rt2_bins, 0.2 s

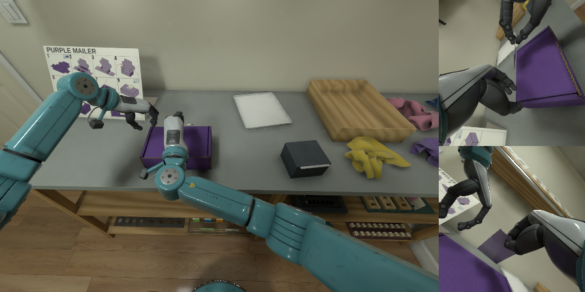R 580 131 968, 85 2 -53, 53 1 85, 0, tips 16 42 123, 20 53 125, 4 53 125. L 621 259 928, 17 5 -98, -51 86 -5, 30, tips 15 -25 124, 21 -69 125, 4 -70 125. Base. Head 0 49. Camera 149 0 1352, 66 0 -75, 0 -100 0

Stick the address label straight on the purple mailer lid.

0 121 128 112 128 128 127 254 128 128 128 128 128 128 128 128 128 128 128 128 128 128 128 176 128 128 128 128 128 128 128 128 128 128 128 128 128 128
